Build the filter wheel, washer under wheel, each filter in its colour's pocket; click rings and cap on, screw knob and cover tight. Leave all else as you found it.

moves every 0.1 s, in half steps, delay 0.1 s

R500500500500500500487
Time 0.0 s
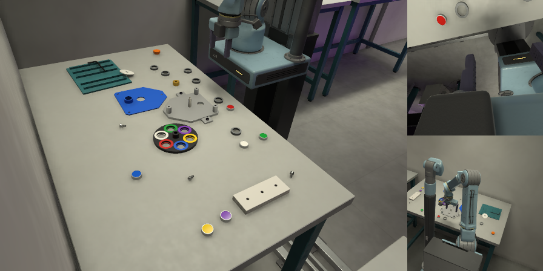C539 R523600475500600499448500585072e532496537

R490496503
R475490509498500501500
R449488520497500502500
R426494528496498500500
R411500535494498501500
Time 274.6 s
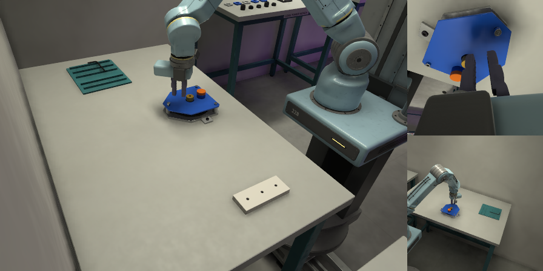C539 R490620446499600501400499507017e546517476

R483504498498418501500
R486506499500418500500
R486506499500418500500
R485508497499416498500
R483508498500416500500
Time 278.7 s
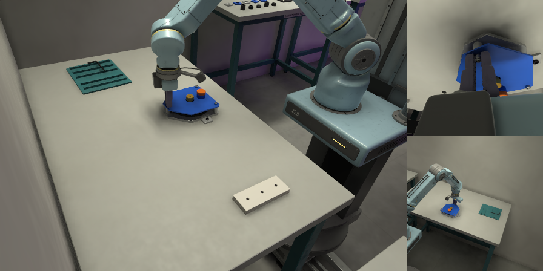C539 R481627442500600500484500599008e541523460

R498502504502618499500
R498502504501618497500
R498502504501618497500
R500502504502620499500
R500502504502618499500
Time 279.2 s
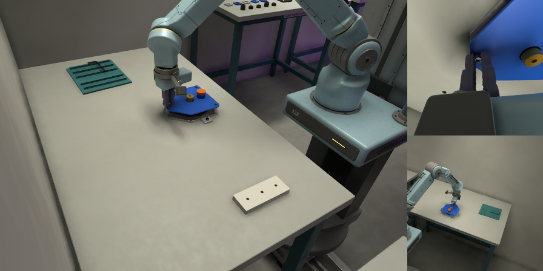C539 R480627442500600499581500558008e542524449

R500502504502616499500
R503502505502618499500e506508462
R503502505500620500500
R503502505500620500500
R505502504502616499500
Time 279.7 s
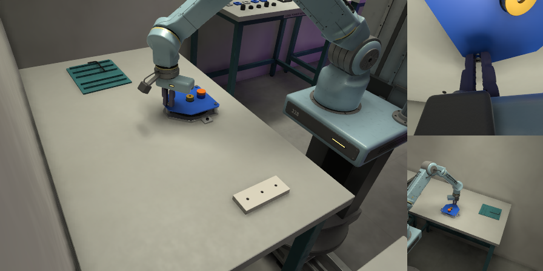C539 R480627444499600499588500452008e544526438

R504502502500618500500
R504500502500614500500
R504500502502602499500
R503500501500578500500
R501500502500540500500
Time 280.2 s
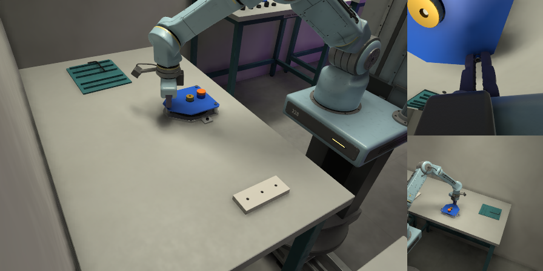C539 R481627444499600500501500400008e547531425

hold
hold
R500500500500500500510
R500500500500500500508
hold
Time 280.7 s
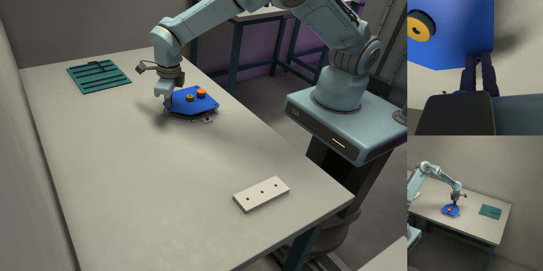C539 R481627444499600500483499402011e547533423

hold
R500500500500496500500
R499500503500470500500
R497498506500434500500
R494498506500406500500
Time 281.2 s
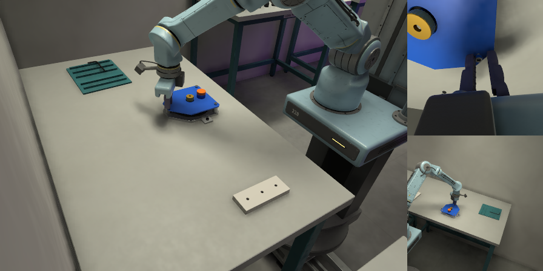C539 R481627444499600500492500400017e547532424

R492498502500390500500
R493498495500384500500
R494498494500380500500e490482554
R496500493499382498500
R496500493499382498500
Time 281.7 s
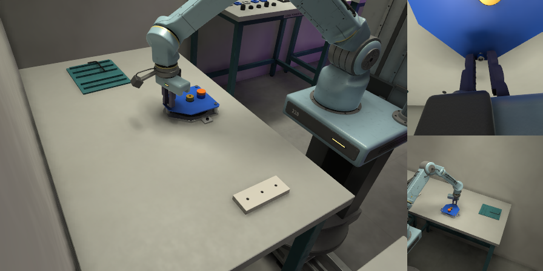C539 R479626444499600500580500440017e544527436

R499500491498382501500
R501500490498382501500
R503498494500382500500
R503500494500384500500
R506500494499382498500
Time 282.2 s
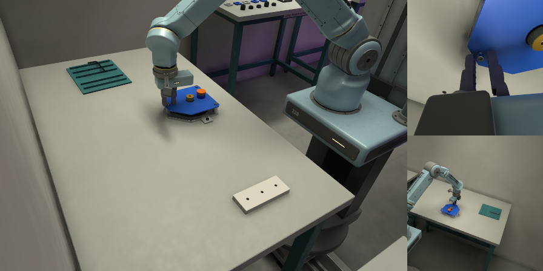C539 R479626442500600499589500546017e542524448

R507500496499380498500
R507500496500382500500
R510500497500384500500
R509500499500384500500
R508500502498384501500
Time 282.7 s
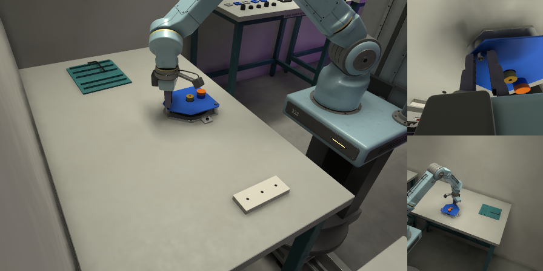C539 R481626441501600500497500600017e541523458

R507500505498382501500
R506500506500382500500e494504550
R506500506500384500500e493506548
R505500509499388498500
R502500508499386498500
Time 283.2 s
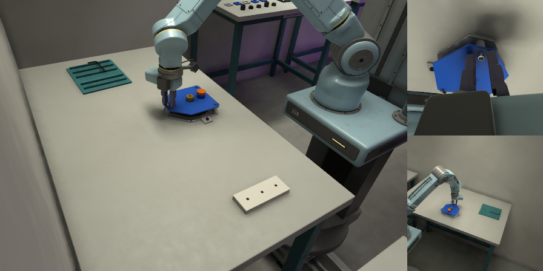C539 R483626442500600501410499543017e540524470

R498500508498388501500
R498500508498390501500
R497500506500392500500
R494500506500392500500
R494500506499394498500e492522542
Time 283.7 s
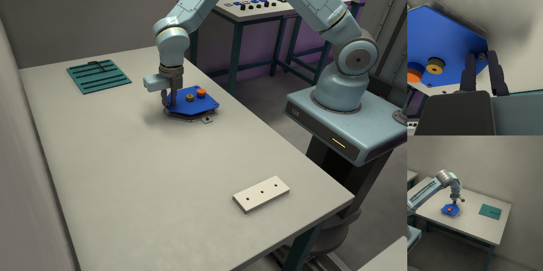C539 R483626444499600501418500443017e538527479

R495500503499400498500e486536556
R494502501498406501500e485540555
R493502500498418501500
R497502495500452500500
R499502494500484500483
